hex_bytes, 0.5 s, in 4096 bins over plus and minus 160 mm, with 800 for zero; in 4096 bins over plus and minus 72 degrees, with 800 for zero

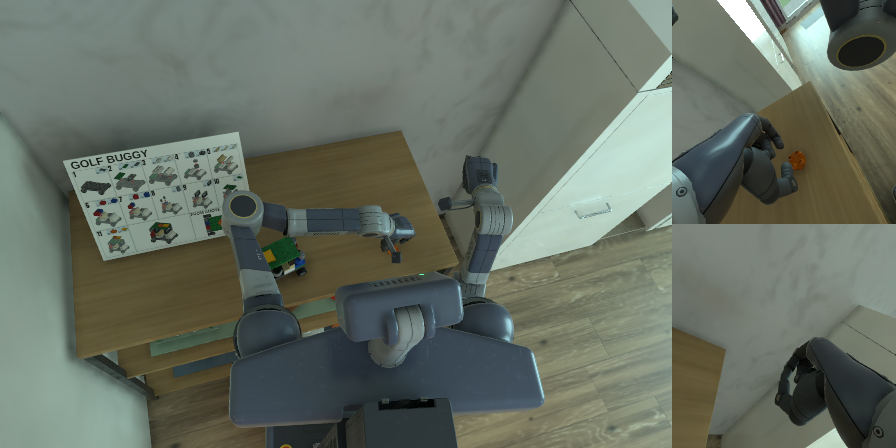R 428 1027 711, 7 87 50, 3 -50 87, 0, tips 17 40 106, 19 51 107, 7 44 67, -10 42 60, -22 40 55. L 274 1226 594, 0 100 0, -89 0 -46, 11, tips 17 -28 107, 17 -66 108, 6 -44 74, -10 -40 66, -21 -39 59. Base. Camera 1268, 8 88 47, 100 -9 0

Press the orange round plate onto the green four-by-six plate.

800800800800800800FFF8008008008008008008008008008008008008008008007FE7E48B0800800800E14800800800800800800800800800800800800800800800800800800
